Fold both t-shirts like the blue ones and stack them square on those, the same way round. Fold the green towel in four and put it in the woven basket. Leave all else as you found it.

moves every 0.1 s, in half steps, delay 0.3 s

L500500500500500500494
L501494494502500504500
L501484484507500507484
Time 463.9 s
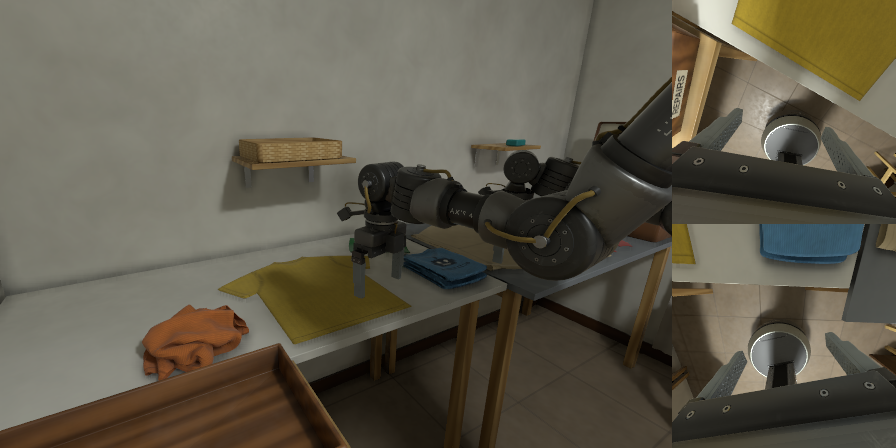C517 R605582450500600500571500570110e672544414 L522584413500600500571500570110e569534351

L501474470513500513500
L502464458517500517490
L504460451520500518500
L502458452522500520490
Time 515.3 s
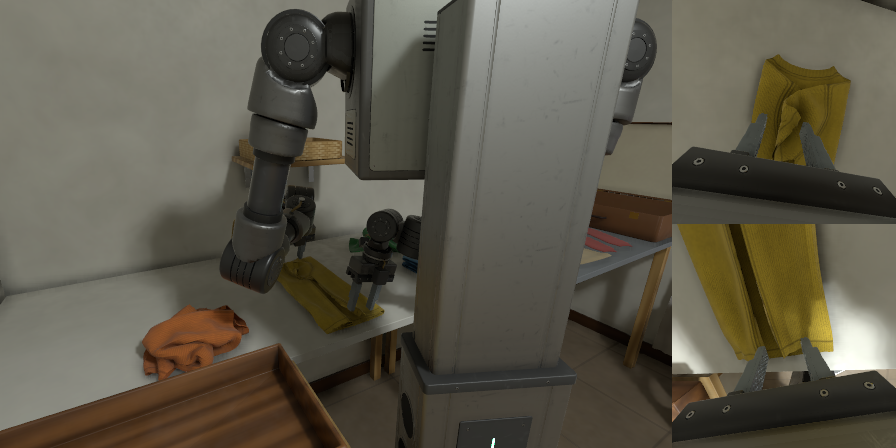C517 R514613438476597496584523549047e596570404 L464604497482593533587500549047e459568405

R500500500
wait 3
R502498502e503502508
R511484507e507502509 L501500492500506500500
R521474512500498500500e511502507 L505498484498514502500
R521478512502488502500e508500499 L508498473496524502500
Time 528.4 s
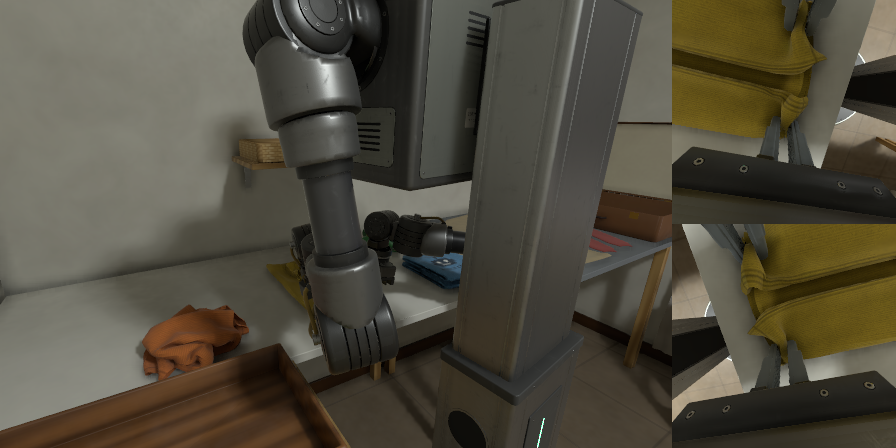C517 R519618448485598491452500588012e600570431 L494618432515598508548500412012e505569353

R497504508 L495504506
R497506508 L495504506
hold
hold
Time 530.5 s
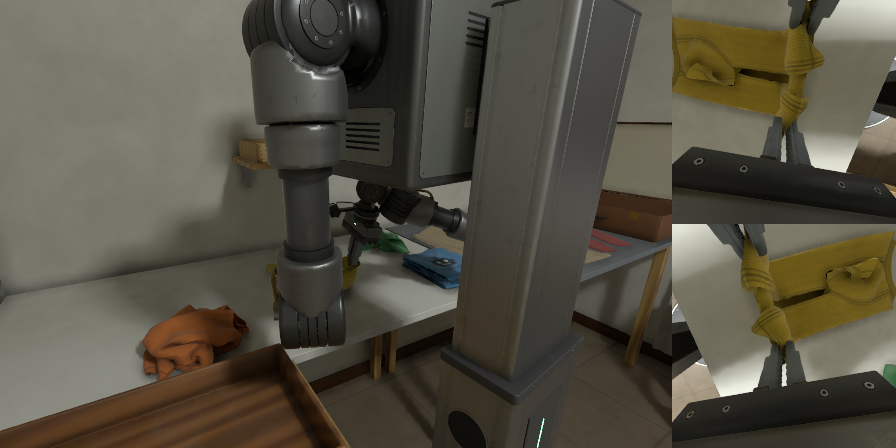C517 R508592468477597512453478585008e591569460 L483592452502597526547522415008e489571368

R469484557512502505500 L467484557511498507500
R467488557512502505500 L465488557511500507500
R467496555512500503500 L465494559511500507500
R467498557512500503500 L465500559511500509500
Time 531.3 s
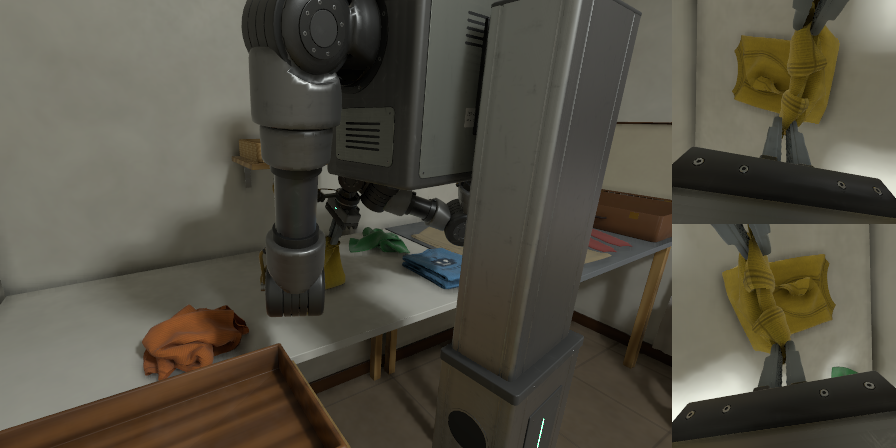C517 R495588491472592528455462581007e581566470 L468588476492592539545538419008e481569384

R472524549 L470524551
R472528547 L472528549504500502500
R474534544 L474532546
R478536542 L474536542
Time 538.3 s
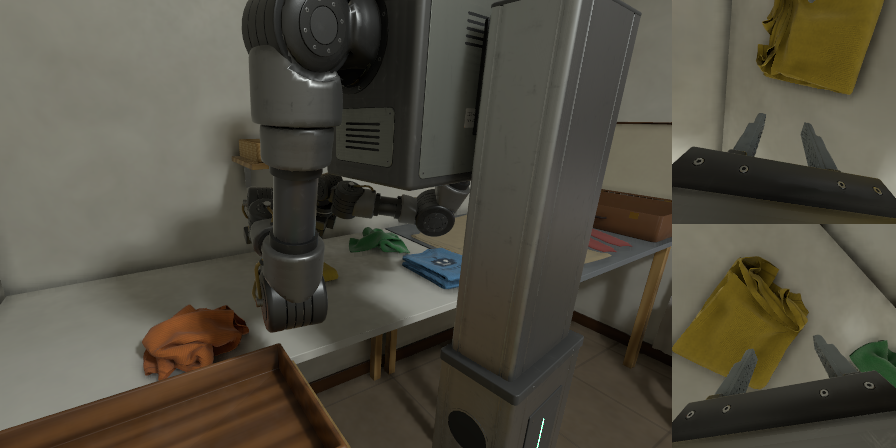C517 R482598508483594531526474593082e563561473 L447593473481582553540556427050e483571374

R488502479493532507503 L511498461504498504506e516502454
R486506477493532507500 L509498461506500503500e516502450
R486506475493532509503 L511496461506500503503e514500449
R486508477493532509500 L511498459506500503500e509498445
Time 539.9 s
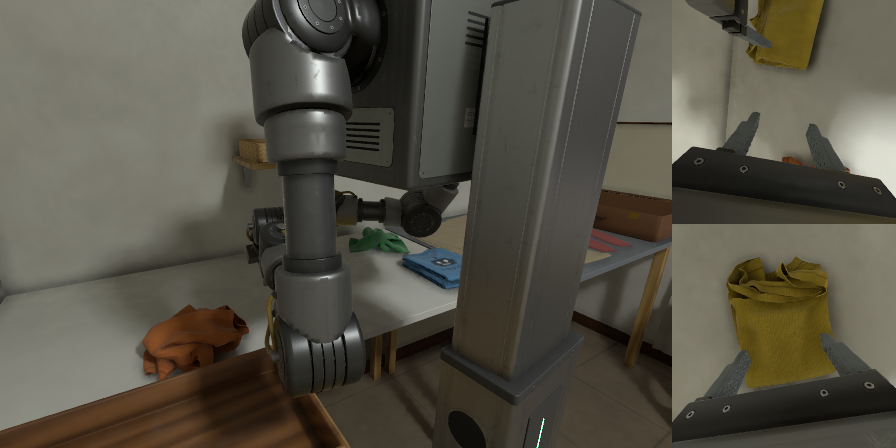C517 R475604496487596525584497555098e553559466 L454591448475573563535568436065e494569342

R500512496e505504494 L507500485
Re508502503
R500514502 L502500498
R500532502 L505500490502500500500
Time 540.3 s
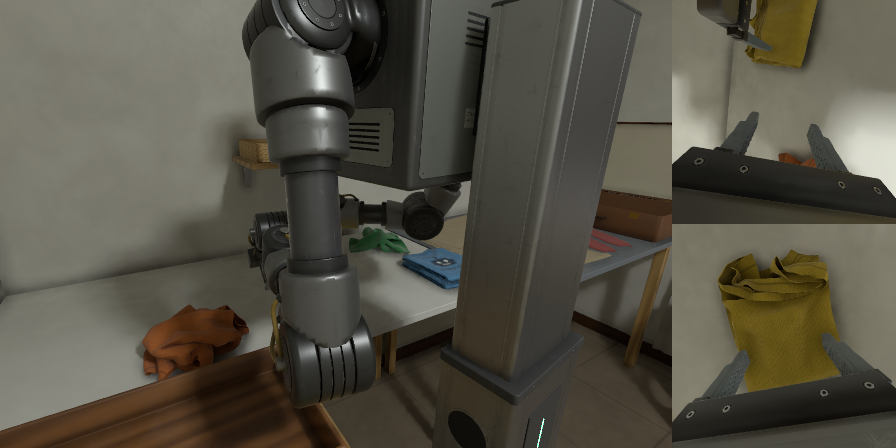C517 R475607495487596525588500548101e554560464 L456591443474571565534570437068e497567336

R500540498 L505500488
R502534498
R500524498e505504494
R500518502498500500497e506502499
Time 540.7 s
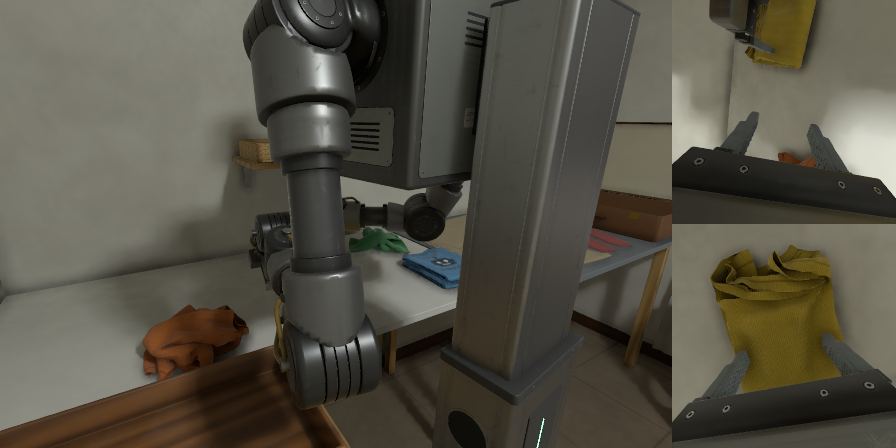C517 R475613496487596525588500548101e555561462 L457591442474571566534570438068e498566334

R500512502
hold
L500500498
hold
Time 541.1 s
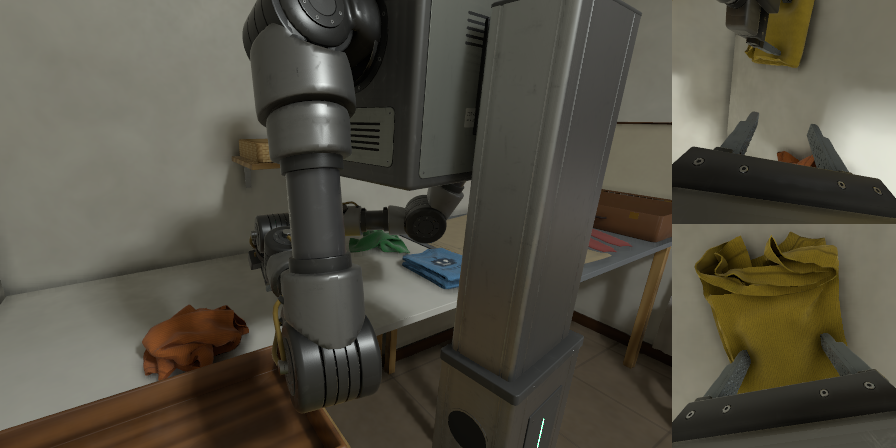C517 R475616496487596524588500548098e555561461 L457591442474571566534571438068e497566334

hold
R502504500500500500503
hold
hold
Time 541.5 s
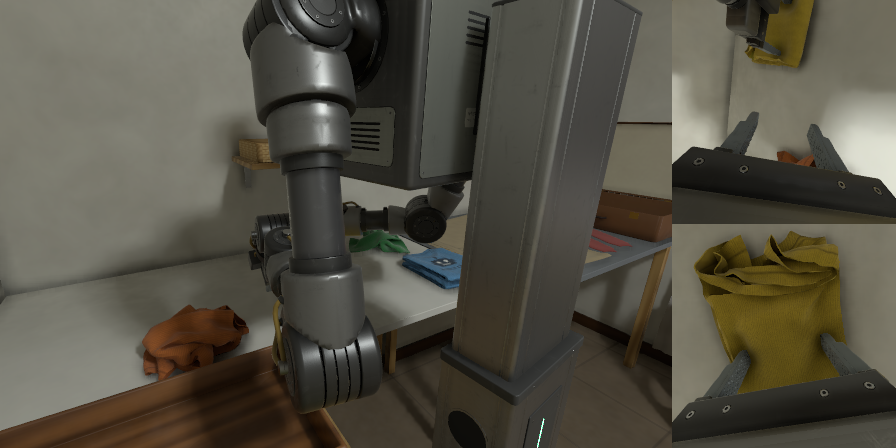C517 R475616495487596524588500548098e555561461 L457591442474571566534571438068e497566334

hold
R500504502500500500497
hold
hold
L498502502
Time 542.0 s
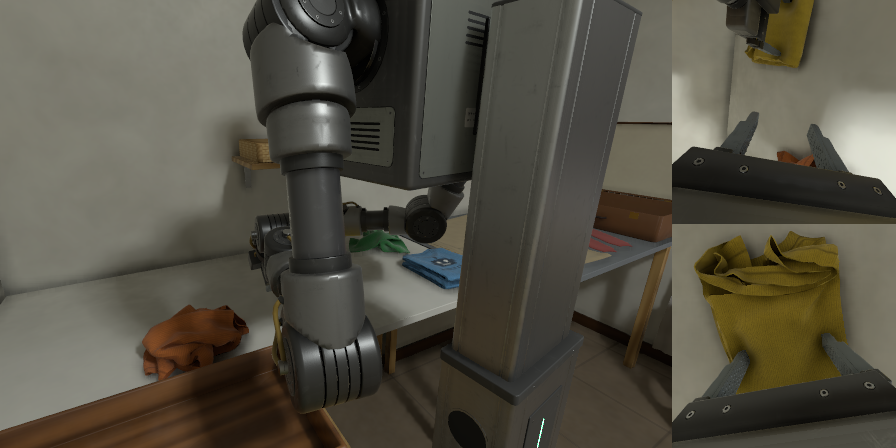C517 R475616495487596524588500548101e555562461 L457591442474571566534571438068e497566334

hold
hold
hold
R502504500500500500503
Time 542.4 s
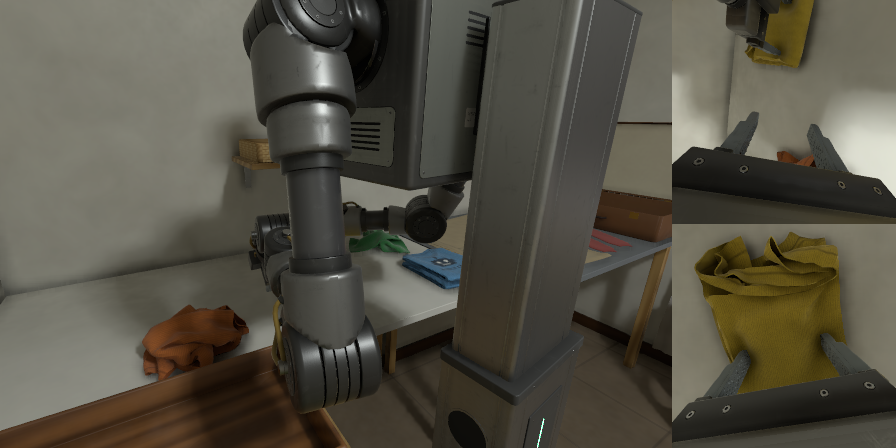C517 R475616496487596524588500548098e555562461 L457592442474571566534571438068e497566334

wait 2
R500506500500500500497
hold
Re504502506
Re511502513
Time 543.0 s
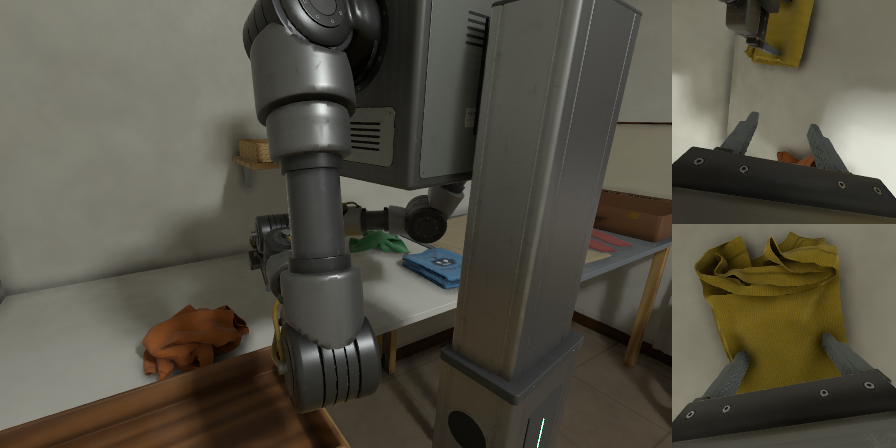C517 R475616495486596525588500548101e555562461 L457592442474571566534571438068e497566334

Re514502519 L500500502
Re514500521
Re510498521
R502504500498500500503e506496522
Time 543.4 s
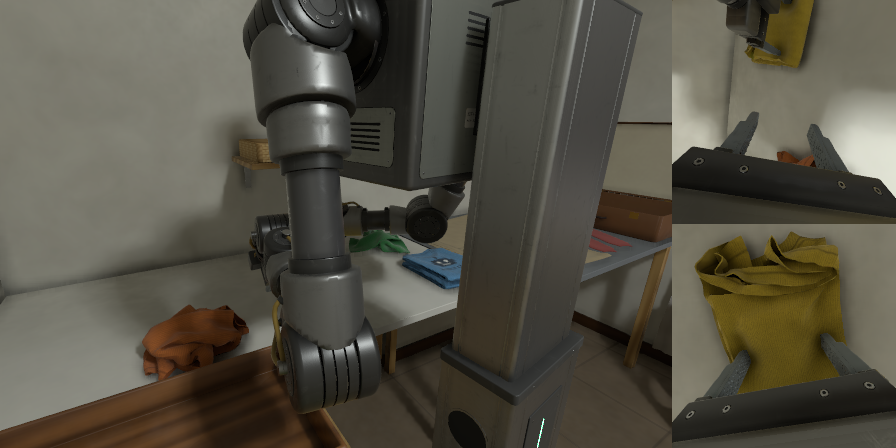C517 R475616495487596525588500548098e557562463 L457592442474571566534571438068e497566334

Re504496520
Re500494520
Re496492522
R502506502498500498497e492488525
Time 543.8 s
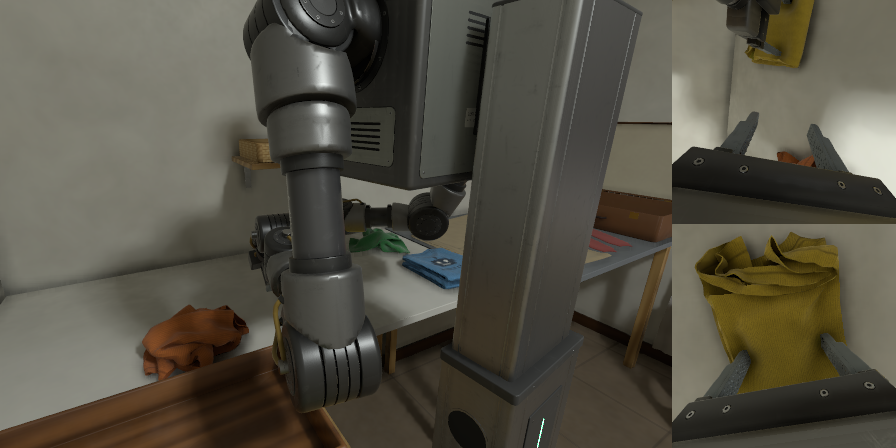C517 R475616495487596525588500548099e559561468 L457591442474571566534571438068e497566334

Re490486525
R500504500e488484527
Re487482531
Re485478533
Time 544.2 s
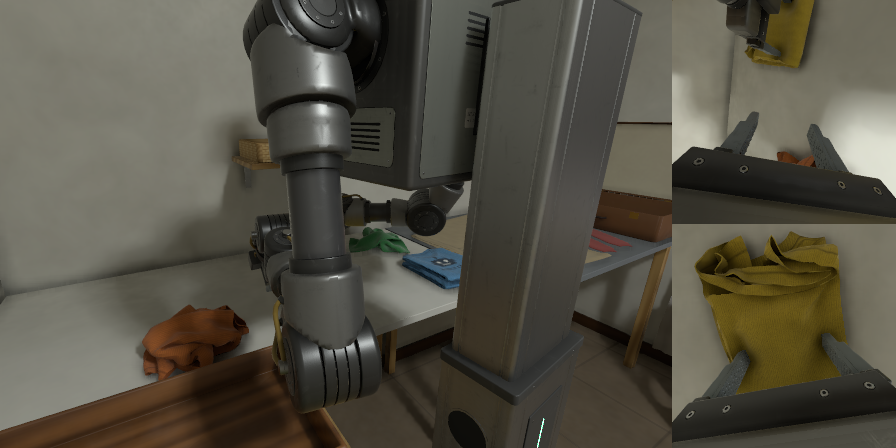C517 R475616495487596525588500548101e557559473 L457591442474571566534571438068e497566334

Re483474536
Re481470540
R500506500498498500503e479468542
R500504500e472458553
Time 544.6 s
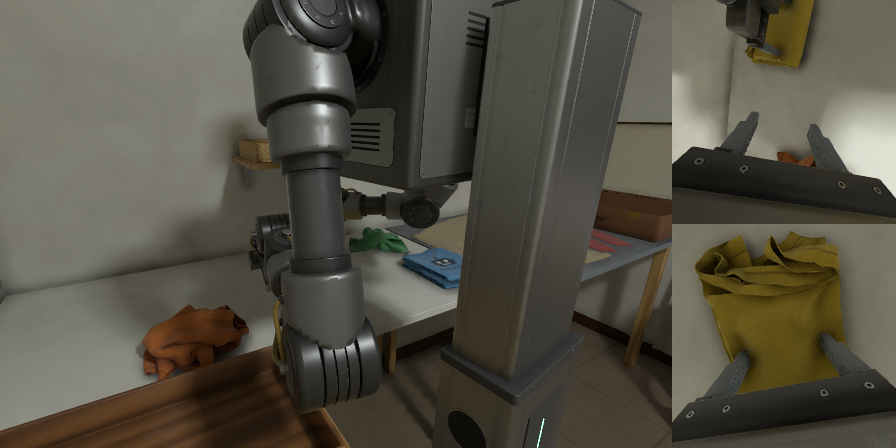C517 R475616495487596525588500548098e554554479 L457591442474571566534571438068e497566334

Re470452551
R502504500498500498497e474456542
Re473452540
Re473452538
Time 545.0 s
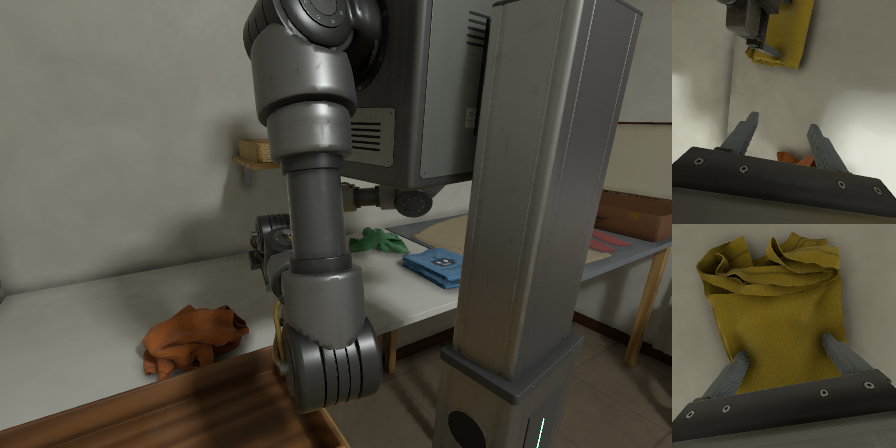C517 R475616495486596525587500549101e550547488 L457592442474571566534571438068e497567334

Re473450534
R506506501496496496500
R510506499493490493500e489478513
R516506497491484489503
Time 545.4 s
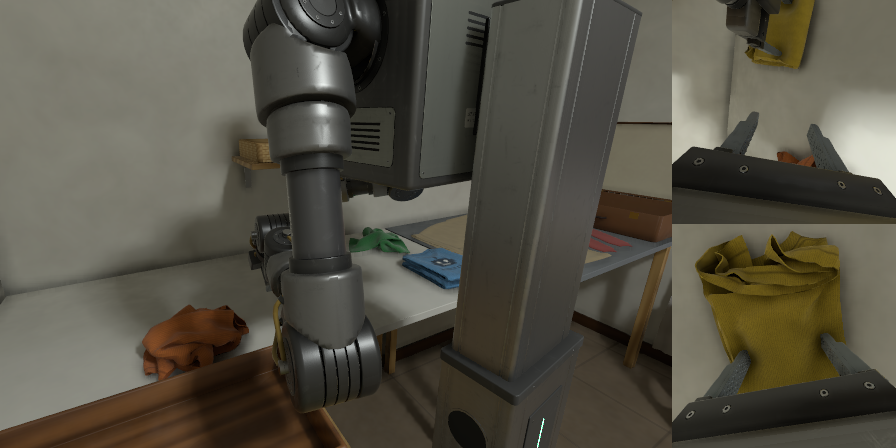C517 R475616495486596524587500549098e544538495 L457592442474571566534571438068e497567334

R518506496491478489500
R520506496489472489500
R522506498491468487497
R524506496491464487500
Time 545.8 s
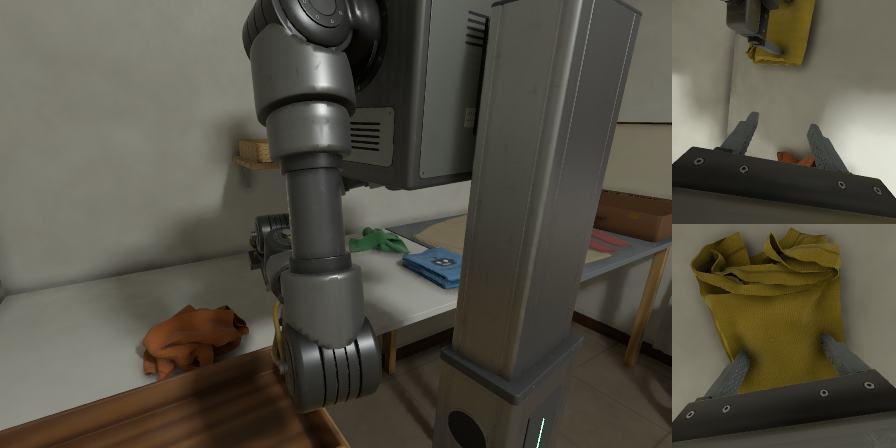C517 R476616495489598519583498555101e543534497 L457592442474571566534571438068e497566334

R526506494491462487500
R526508494491462489500
R528508496491460489500
R530506495491460491500
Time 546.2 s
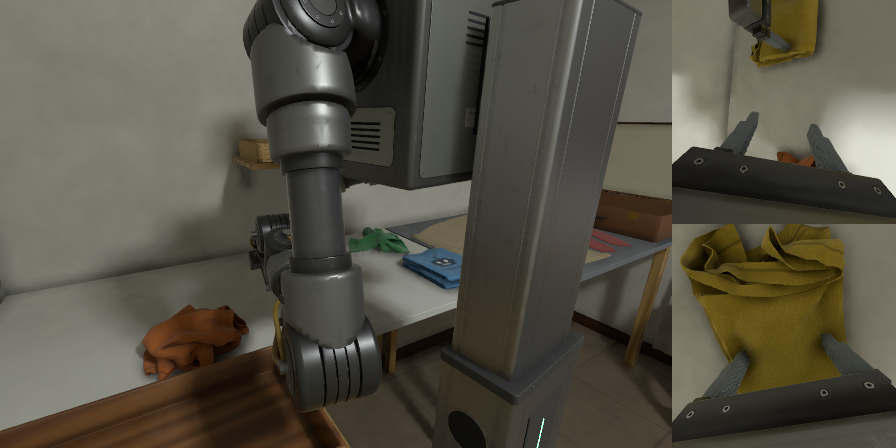C517 R480616494493599511569497572098e543532500 L457592442474571566534571438068e497566334

R532506495491460491500
R530506493493458493503e506484518
R532506493496458496500e508480523
R534506493500458498500e512478527
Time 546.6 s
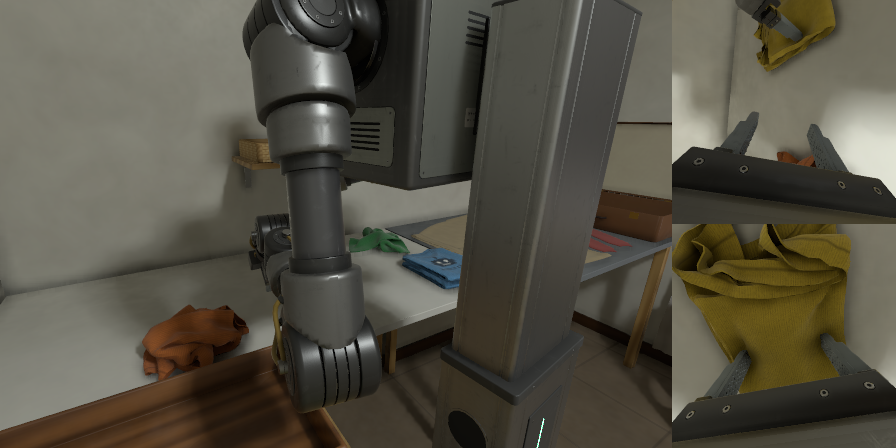C517 R486617493498600503547499588098e545531502 L457592442474571566534571438068e497566334

R536506493500458498500e514482525
R536506493500458498500e518488523
R536506493498458500500e522494518
R535506491498458500500
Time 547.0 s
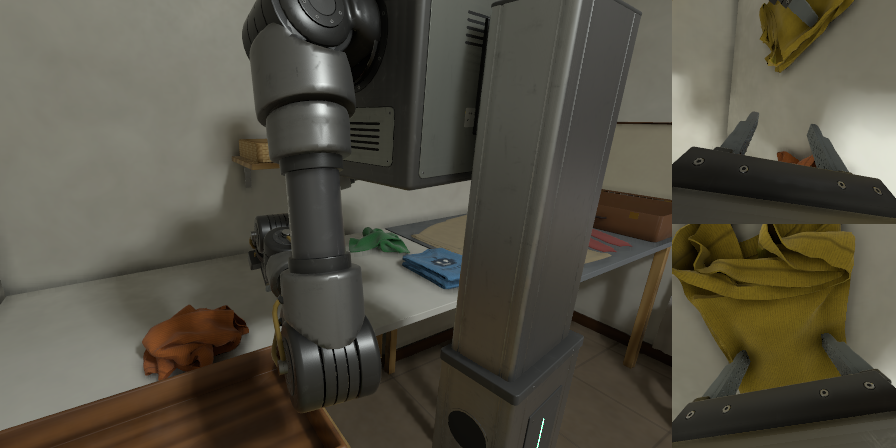C517 R491617491500600501520499598101e547527507 L457592442474571566534571438068e497566334

R537506491500458500500
R537506489500458498500
R537506491500458498500
R537506491500458498500
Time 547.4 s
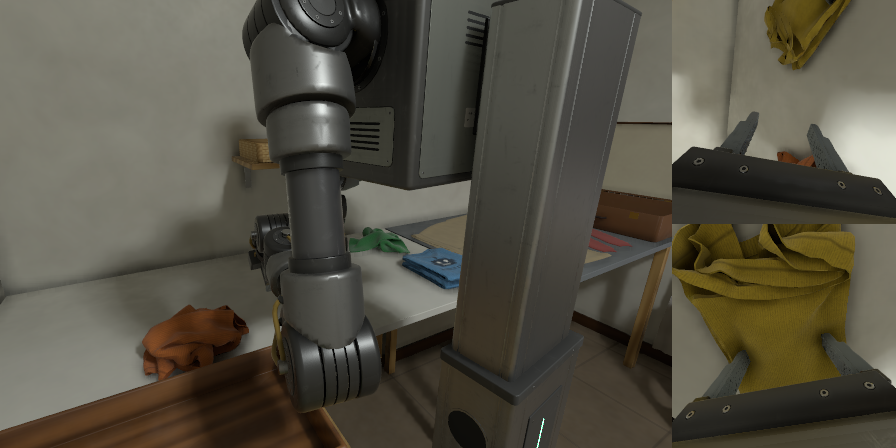C517 R498617490499600500491500600101e551526511 L457592442474571566534571438068e497566334

R537506491500458500500
R537506491498458500500
R537506491498458500500
R537506491500458498500
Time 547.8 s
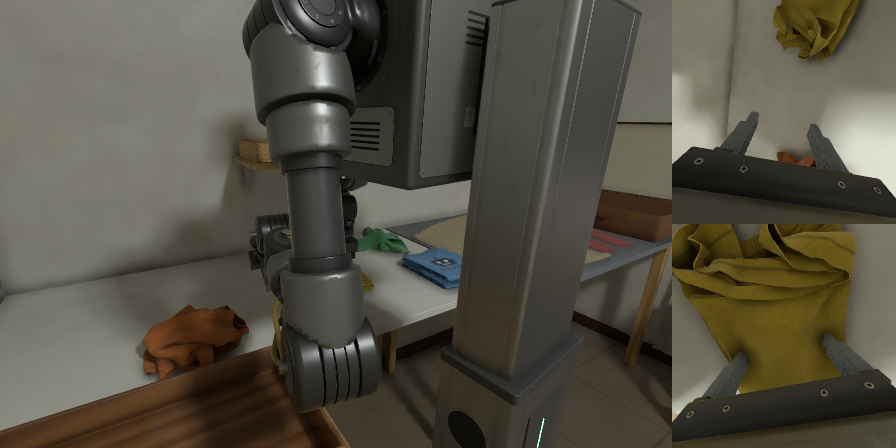C517 R505617488500600501463499593101e556525514 L457592442474571566534571438068e497566334

R539506491500456498500
R537506489500458500500
R537506489500458500500
R537506491500458500500e515492511
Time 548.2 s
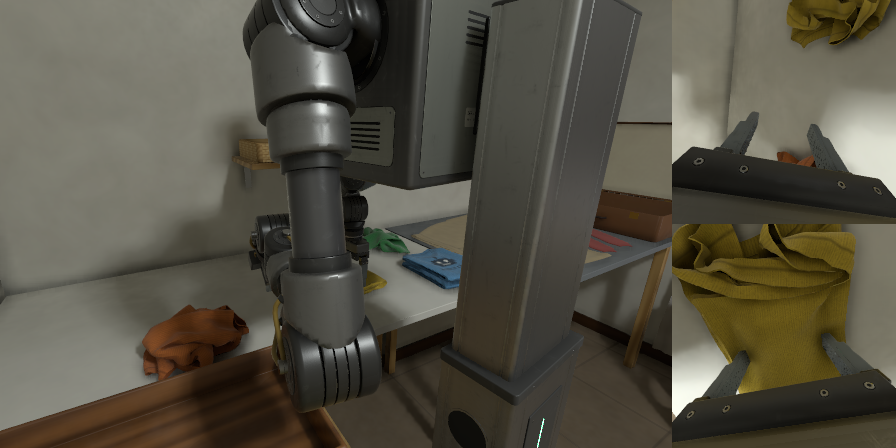C517 R512617487500600501438499579101e560524516 L457592442474571566534571438068e497566334

R536506493498456498500
R536506493498458498500
R535506491500458500500
R535506491500458500500
